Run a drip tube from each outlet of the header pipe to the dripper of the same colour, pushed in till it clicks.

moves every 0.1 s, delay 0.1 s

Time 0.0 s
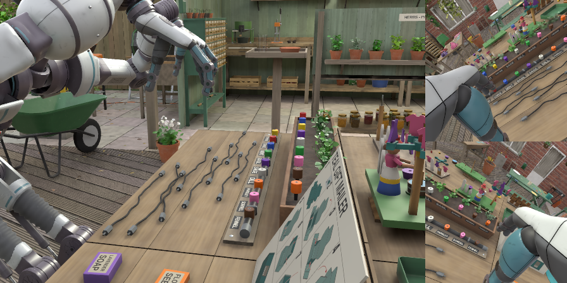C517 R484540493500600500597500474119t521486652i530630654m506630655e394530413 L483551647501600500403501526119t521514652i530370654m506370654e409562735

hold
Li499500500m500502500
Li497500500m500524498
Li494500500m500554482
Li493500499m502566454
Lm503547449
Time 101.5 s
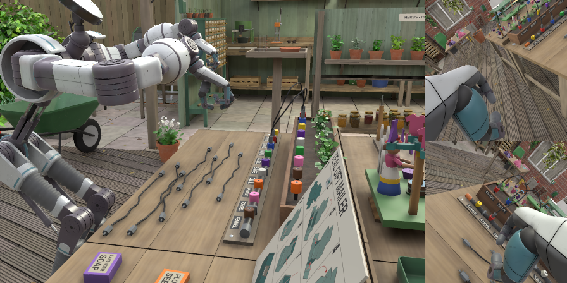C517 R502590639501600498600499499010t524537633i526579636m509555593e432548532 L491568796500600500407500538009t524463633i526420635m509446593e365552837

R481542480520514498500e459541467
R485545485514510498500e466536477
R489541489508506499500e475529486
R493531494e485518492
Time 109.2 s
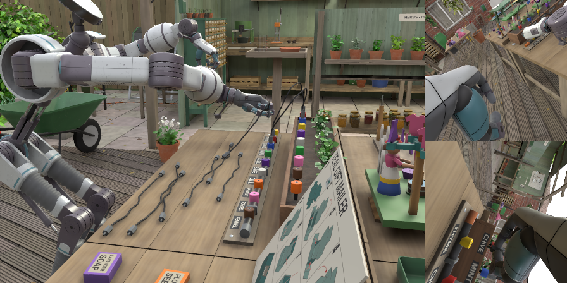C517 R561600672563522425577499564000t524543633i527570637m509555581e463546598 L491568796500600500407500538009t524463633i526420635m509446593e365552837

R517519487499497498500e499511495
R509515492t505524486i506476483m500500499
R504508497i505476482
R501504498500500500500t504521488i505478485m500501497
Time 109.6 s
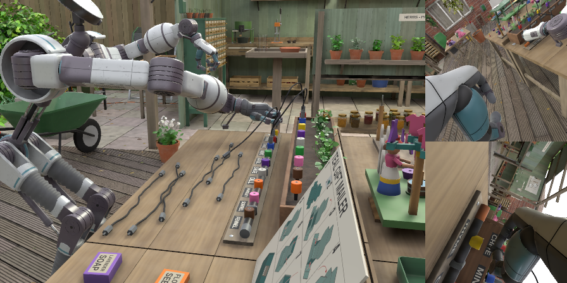C517 R566605669565520427575499566000t524543633i527570637m509555581e462549597 L491568796500600500407500538009t524463633i526420635m509446593e365552837

Rt503517491i504482488m500501497
Rt503513493i503485490m500501497
Rm500500499
hold
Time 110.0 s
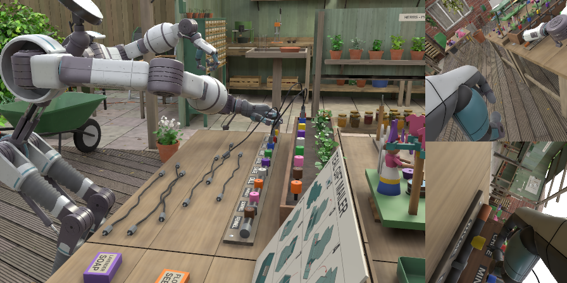C517 R566606669565520427575499566000t525543633i530570636m509556577e462550597 L491568796500600500407500538009t524463633i526420635m509446593e365552837

hold
hold
hold
hold
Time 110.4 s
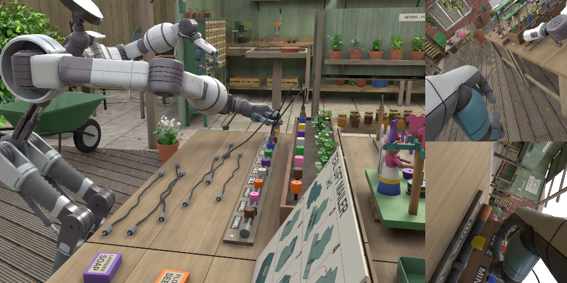C517 R566606669565520427575499566000t525543633i530570636m509556578e462550597 L491568796500600500407500538009t524463633i526420635m509446593e365552837

hold
hold
hold
hold
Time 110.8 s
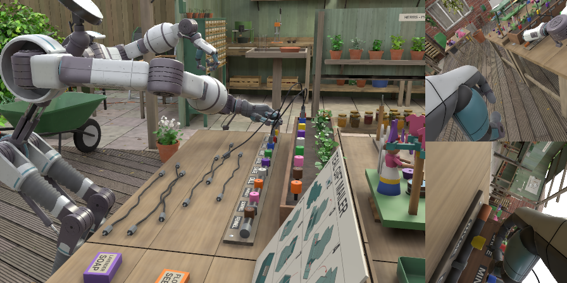C517 R566606669565520427575499566000t525543633i530570636m509556578e462550597 L491568796500600500407500538009t524463633i526420635m509446593e365552837

R498501501
R497503502499500501500
R498504502
R499504501500500500500
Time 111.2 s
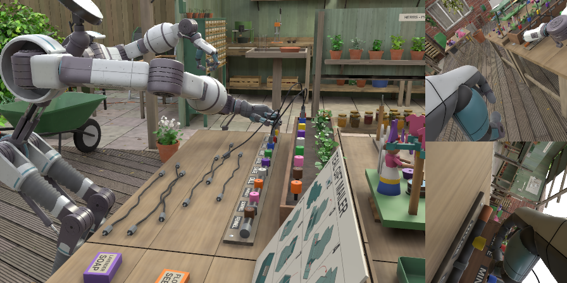C517 R565607669565520426575500566000t525543633i530570636m509556578e462550597 L490568796500600500407500538009t524463633i526420635m509446593e365552837

R499504500
R499503500
R498502501t503514494m500500501
R496502501t504517492i501483489
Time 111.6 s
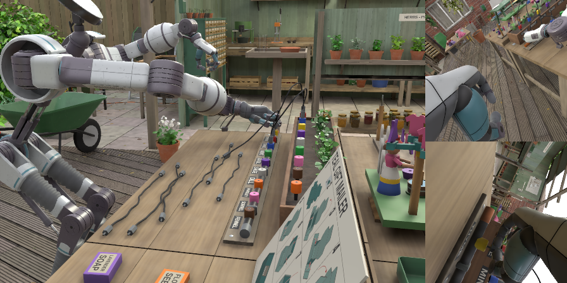C517 R565608669565520426575499566000t525543633i530570636m509556578e462551597 L490568796500600500407500538009t524463633i526420635m509446593e365552837

R494502502t504520489i501480486
R494502502t504523487i503478484
Rt505526485i506476483
R499502501t505528483i506473480
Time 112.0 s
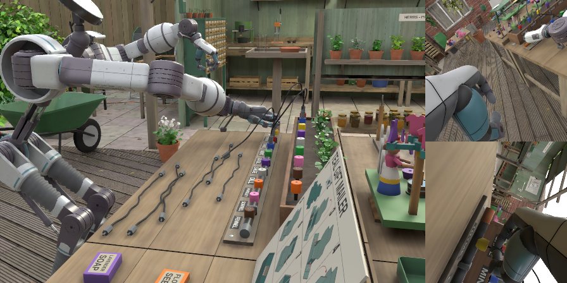C517 R564608670565520426575499566000t525544634i527570636m509556578e462551597 L491568796500600500407500538009t524463633i526420635m509446593e365552837

R501503500t505529481i506472478
R502504499
R502505500
R502505500
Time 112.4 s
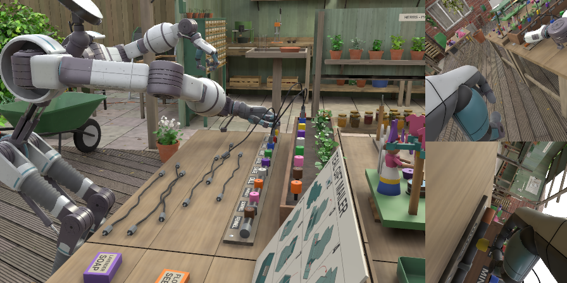C517 R564609670565520426575499566000t525544634i528570636m509556578e462552598 L490568796500600500407500538009t524463633i526420635m509446593e365552837

R501505500
hold
R501506500
Re500499502
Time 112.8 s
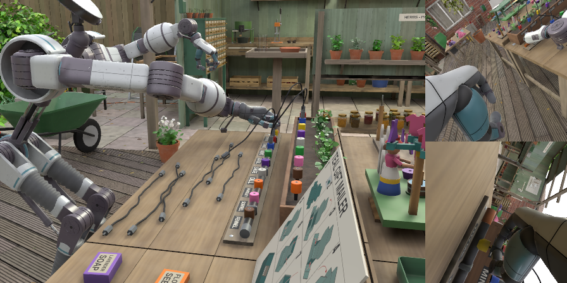C517 R564609670565520426575499566000t525544634i528570636m509556578e462552598 L490568796500600500407500538009t524463633i526420635m509446593e365552837

hold
hold
hold
R500504500t503516492i503484491
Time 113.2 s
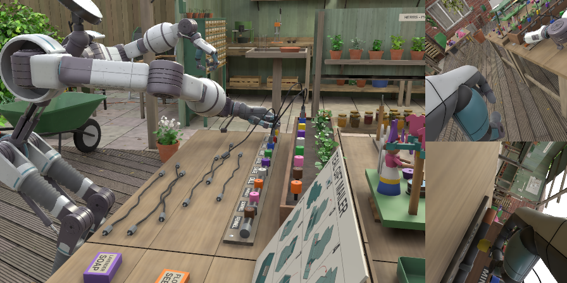C517 R564609670565520426575499566000t525544634i528570636m509556578e462552598 L490568796500600500407500538009t524463633i526420635m509446593e365552837

R500503500t501500500i500499500
R500501499t500499500i501500500
R500499499i501501500
R500493498t500499500
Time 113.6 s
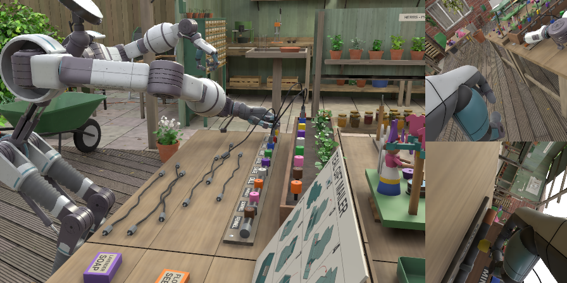C517 R564609670565520427575499566001t525542634i528571637m509556578e462552598 L490568797500600500407500538009t524463633i526420635m509446593e365552837

R501486498t500498500i500501500
R503484497t500494499i499505499m500500501
R504488496t500493499i498509498m500499506
R503494497t500497500i499507499m500500507
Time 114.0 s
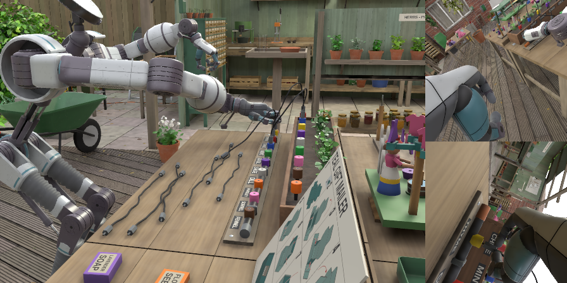C517 R565604669565520426575499566006t525539633i527574636m509556579e462549596 L490568796500600500407500538009t524463633i526420635m509446593e365552837

Rt500501500i500502500m500500507
R500500500i500499500m500500507
Rt500503500i500498500m500499507
Rt500505500i500496500
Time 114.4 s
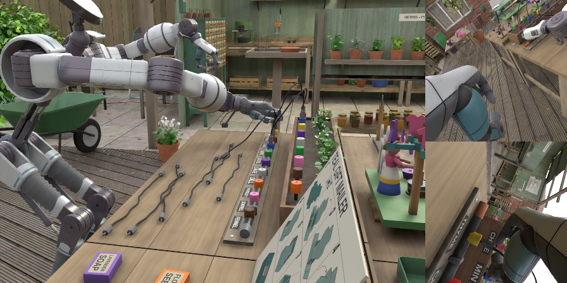C517 R565603668565520426575499566008t524538633i526578635m509555590e462548595 L491568796500600500407500538009t524463633i526420635m509446593e365552837

Ri500495500
Ri501495500
Rt500503500i501495500
Rt500503500i501495500
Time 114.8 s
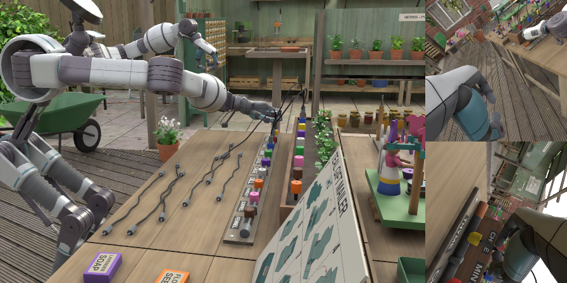C517 R565603668565520426575499566001t524542634i527573636m509555592e462548595 L491568796500600500407500538009t524463633i526420635m509446593e365552837

Rt500504500i500495500
Rt500504500i500495500
Rt500505499i500495499
Rt500505499i501494499
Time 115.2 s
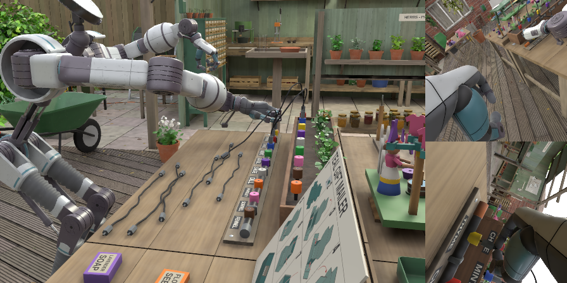C517 R565603668565520427575499566000t524545634i527568636m509555592e462548595 L490568796500600500407500538009t524463633i526420635m509446593e365552837

Rt501506497i501494497
Rt503517490i504484490m500500497
Rt505527482i506475481m500499496
Rt505529480i507474479m500500496
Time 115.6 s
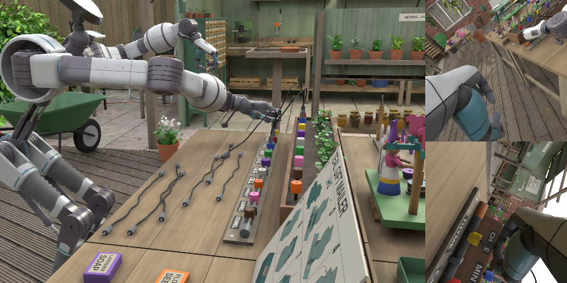C517 R565603668565520426575499566000t525548633i528564635m509555590e462548595 L490568796500600500407500538009t524463633i526420635m509446593e365552837

R500501500t504528481i506475480m500500496
R500504500m500500496e501498503
R500507500i506475481m500500496e500500501
R501509499m500500496
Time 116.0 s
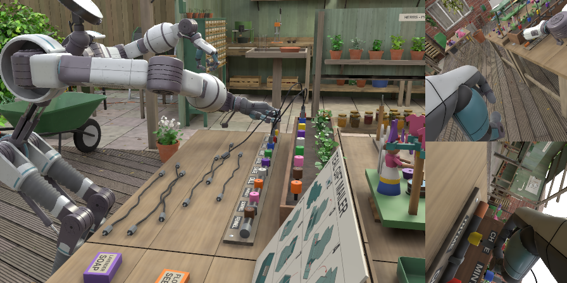C517 R565603668565520426575499566000t525549633i528564635m509554585e462548596 L490568796500600500407500538009t524463633i526420635m509446593e365552837

R501513498499500501500m500500496
R501515498m500500496
R501516499
R502514498m500501498
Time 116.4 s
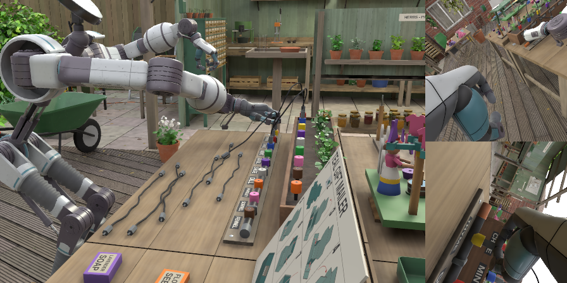C517 R565605668565520427575499566000t525549633i528564635m509555580e462549596 L490568796500600500407500538009t524463633i526420635m509446593e365552837

R502515498
Rm500501499
R501515498
hold
hold
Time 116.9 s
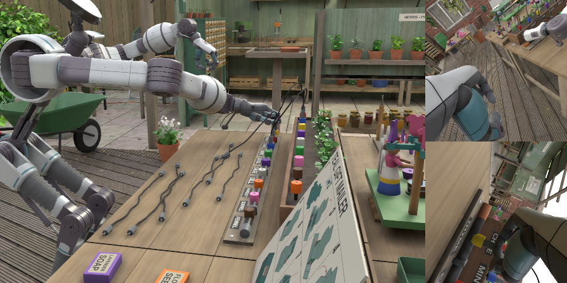C517 R565605668565520427575499566000t525549632i528565635m509556579e462550596 L490567796501600500407501538009t524463633i526420635m509446593e365552837

R501507499t503524484i505477483m500500501
R500501500t501511493i502491493m500499506 L503502498
R500500500t499495499i499508499m500498510e500495500 L504502492
R499501501t499489501i498514501m500500507e500496501 L504501483
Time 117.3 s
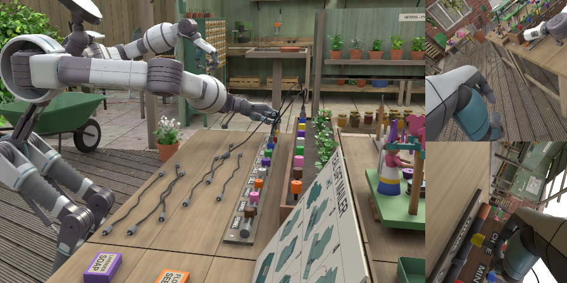C517 R565605668565521427575500566000t525549633i528565635m509555581e462550596 L490568796500600500407500538009t524463633i526420635m509446593e365552837

R495500506t499487501i498515501m500500504e501498505 L504502467
R488497513t500490501m499500506e501498507 L506503453501501500500
R475491522t500497500i500502500e501495508 L507503444501502500500
R463486527e501492507 L508503440501503499500
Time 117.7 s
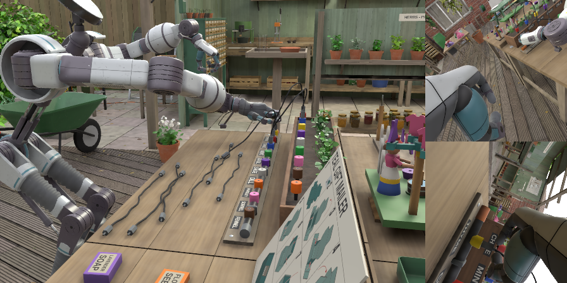C517 R561604672565520426575500566012t524536633i526581635m508554591e463548598 L493569780500600501408500538009t524463633i526420635m509446593e374548837

R455477521503502502500t500502500m500500501e501487502 L508504440501503499500
R454467509505504504500e499482491 L507505440501503499500
R461457491507506506500e496478479 L507505440500503499500
R469453476509507507500e493477469 L507505439501503499500
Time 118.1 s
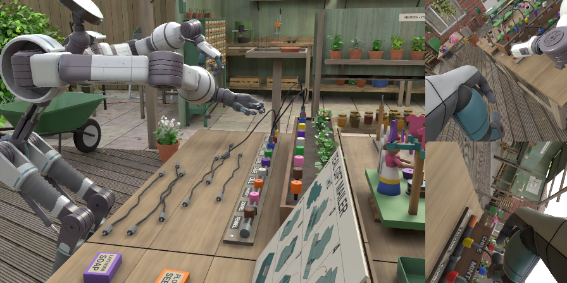C517 R543593678562526426577500564010t524537633i526580635m508554593e462541594 L497571755501600503409500542009t524463633i526420635m509446593e390543834

R474459463511508508500e489480458 L508505439501503499500
R475469454512509508500e486488453 L508506439501503499500
R475478448512510508500e483494450 L508507440501503499500
R474483446513510508500e480499449 L508507440501503499500
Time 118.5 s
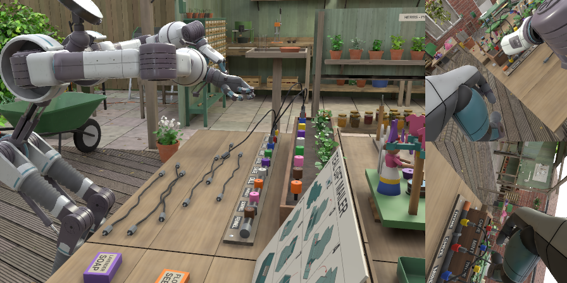C517 R532579664552542426582500557009t524537633i526580635m508554593e458535580 L501572732502600504411500546009t524463633i526420635m509446593e406538830

R474486446514510508500e476502446 L508507440501504499500
R473488445515510508500e473505447 L508508440501504499500
R473491445515510508500e470507448 L508509441501503498500
R473492445516511507500e466510447 L508510441501503498500
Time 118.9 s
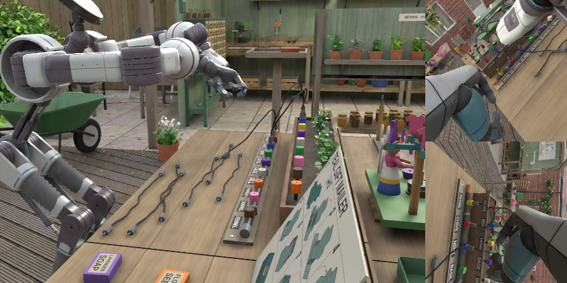C517 R519574639534564432590499544009t524537633i526580635m508554593e446537551 L506576703503600507414499551009t524463633i526420635m509446593e434531814

R474491445516511507500e462510448 L507511441501504499500e545489458
R473493445516510506500e458509450 L507513441501504499500e543491456
R473494445517510506500e454508451 L508513442501503498500e543493454
R473494444517510505500e449509452 L507515442501503499500e539498452
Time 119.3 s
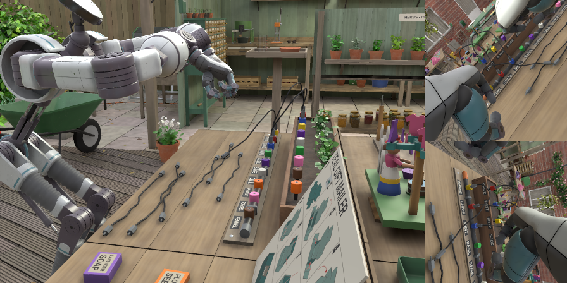C517 R509571619520580443594499533009t524537633i526580635m508554593e434540534 L510580681505600508416500554009t524463633i526420635m509446593e449527801

R473495444517510504500e445509455 L507517442501503499500e537501451
R472495444516510504500e441509457 L507519443e534503449
R471496444516510503500e437507461 L507522444500502498500e530505449
R471497444516509503500e433506464 L507525446500503498500e526509449
